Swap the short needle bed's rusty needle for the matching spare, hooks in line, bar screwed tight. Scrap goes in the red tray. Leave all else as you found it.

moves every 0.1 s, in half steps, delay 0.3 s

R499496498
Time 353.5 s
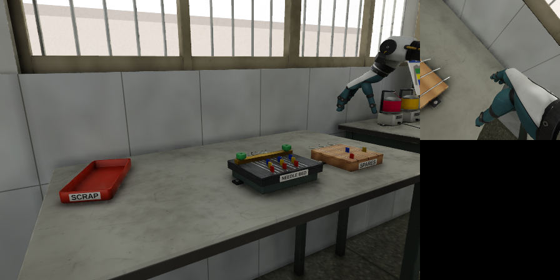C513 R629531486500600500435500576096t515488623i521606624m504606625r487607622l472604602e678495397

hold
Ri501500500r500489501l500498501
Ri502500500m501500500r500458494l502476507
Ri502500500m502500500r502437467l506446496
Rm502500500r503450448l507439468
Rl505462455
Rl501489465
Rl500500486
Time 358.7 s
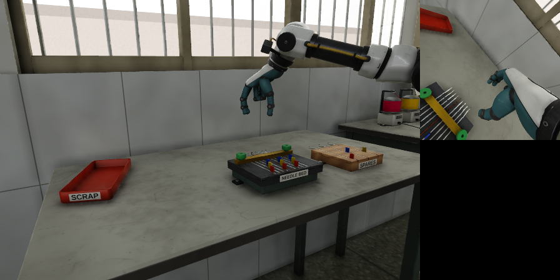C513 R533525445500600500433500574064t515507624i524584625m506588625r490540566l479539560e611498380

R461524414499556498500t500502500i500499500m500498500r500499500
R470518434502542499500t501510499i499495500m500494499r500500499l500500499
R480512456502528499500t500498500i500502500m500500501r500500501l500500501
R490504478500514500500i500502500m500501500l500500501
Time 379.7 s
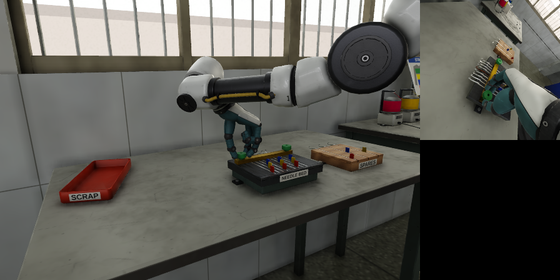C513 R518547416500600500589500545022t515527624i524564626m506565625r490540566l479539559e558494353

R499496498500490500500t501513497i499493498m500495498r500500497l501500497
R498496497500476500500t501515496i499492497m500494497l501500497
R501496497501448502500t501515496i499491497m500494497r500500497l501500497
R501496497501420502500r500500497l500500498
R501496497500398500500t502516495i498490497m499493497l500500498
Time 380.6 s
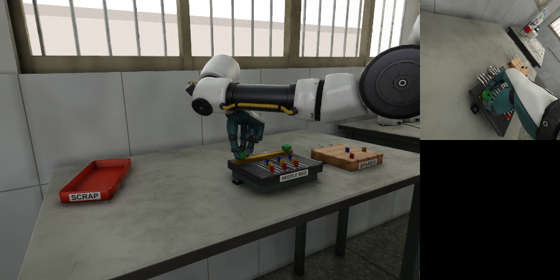C513 R518547416500600499555501583018t515529624i524562625m506563624r491540561l479539555e569504346

R501496497501380502500r499501498l500501499
R501496497500380500500r499501499l500501499
R501496497500382500500i497488496
R501496497500386500500
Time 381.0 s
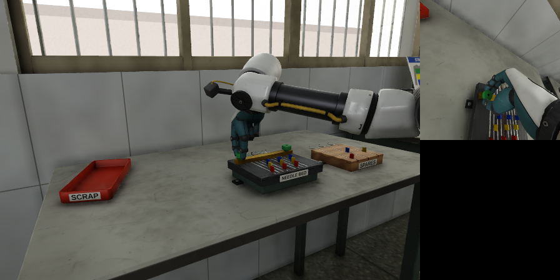C513 R518547416500600500475500597017t515529624i524562625m506562624r491541558l479540552e587512343

R501496497498388501500r500501499l500501499
R501496497497390499500
R501496497497392499500
R501496497497392499500
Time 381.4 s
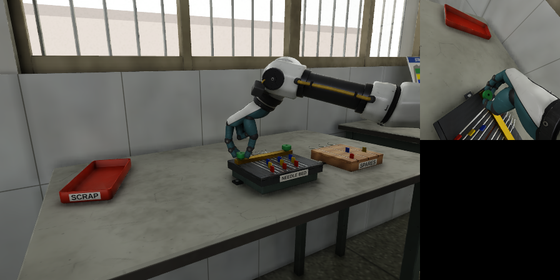C513 R518547416500600501412500548017t515530624i524562625m505562624r490542557l478541551e602511356

R502496499498388501500
R502496499498386501500
R501496497500390500500
R501494497500402500500t501513496i499491497m500494498
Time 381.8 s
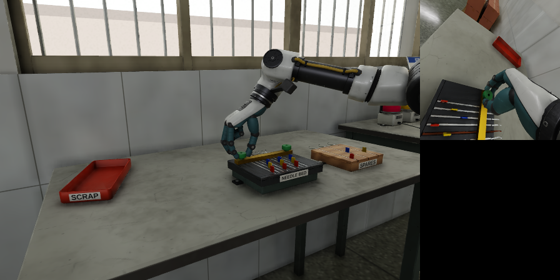C513 R518547416501600500403501475017t515530624i524562625m505562624r490542556l478542551e600503372

R501494497500428500500t500503500i500498500m500499500
R501494497500460500500t500499500i500502500m500502500
R501496497502496499500t500497500i499504500m500504500
R502496499502528499500t499496500i499507500m500506500r500500501l500500501
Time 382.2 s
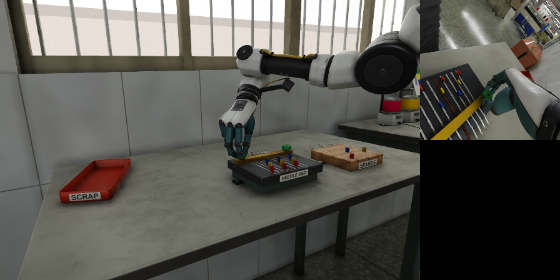C513 R518547416500600500446500416018t516529624i524562625m505562624r490542556l478542551e581493379

R503498498502564499500t499496500i500506500r500500503l500498504
R503498498500590500500t499498500m501503501r500499504l500499503
R503498496500606500500m501502501r500498507l500499504
R500496496500612500500r500500504
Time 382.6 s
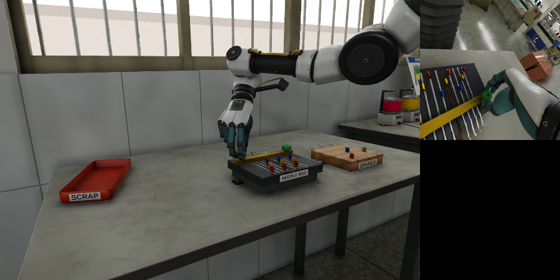C513 R518547416500600500454500411025t516526624i523567626m505566624r490542556l478542551e577491380

R500496496498612501500r500500503l501498504
R498496497501610502500r500500502
R498498497501610502500r500500502l501499503
R498498497501610502500r500500502
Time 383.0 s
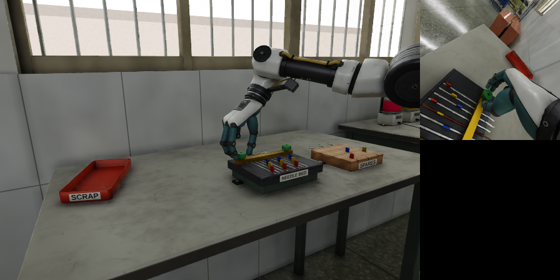C513 R519547416501600500408501461031t515524624i524570626m506570625r490541563l478540555e598502375

R499498498502612499500i500499500r500499501
R499498498502612499500r500499501
R501498497501616497500
R501498497501618497500
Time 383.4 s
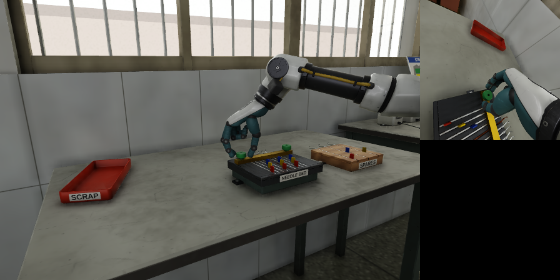C513 R518547416500600499403500526031t515524624i524570626m506570625r490541565l479539559e603510360

R499498498501620497500
R499498498501620497500
R499496498501622497500
R499496498501622497500
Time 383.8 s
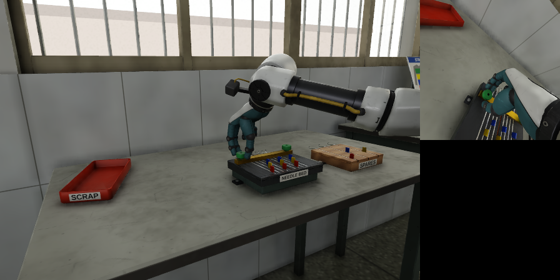C513 R519547416499600499460501592031t515524624i524569626m506570625r490540566l479539559e591513345

R499496498500616496500
R499496498500610496500i500498500m500499500
R501494497501588497500t500510500i500494500m500495500
R503494496501560497500i500494500
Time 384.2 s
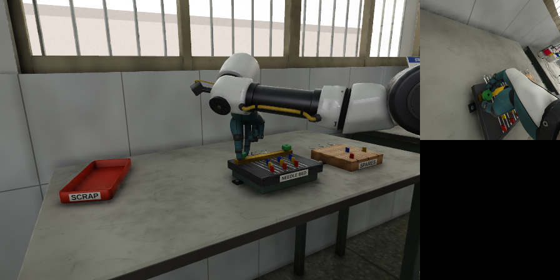C513 R518547416498600499541501591031t515524624i524569626m506570625r490540566l479539559e573507344

R503494496499524498500t500504500i500494500m500495500
R503494496500494500500t500498500i500497500m500495500
R503496496500458500500t501506498i499496498m500497498
R501496497500424500500t502517495i499493497m500495497r500500497l500501498
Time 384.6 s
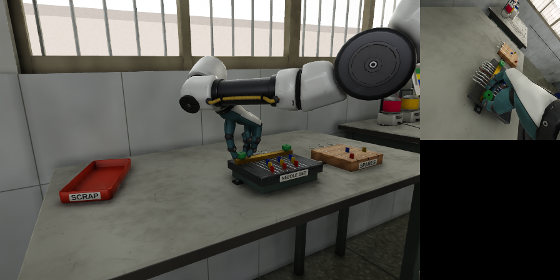C513 R518547416500600500585500553023t515528624i524566626m506567625r490540566l479539559e559495352

R500496496500400500500t502525492i498490497m500492496l501500497
R501496497501386502500i498489497r500500497l501500497
R502496499501380502500m499491496r500500497l501501498
R502496499503380501500t501521492i498488496m499490496r500500497l500500498
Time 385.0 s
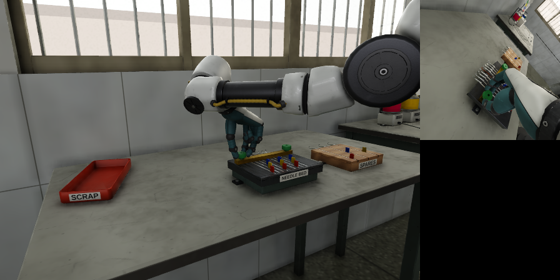C513 R518547416500600499572500570019t516529624i524563625m506564625r490540565l479539559e564500349

R502496499503380501500r500500497l500500498
R502494499501378502500r500500497l500500498
R500494500500378500500
R500494500500382500500t500521493r500501498l500501498
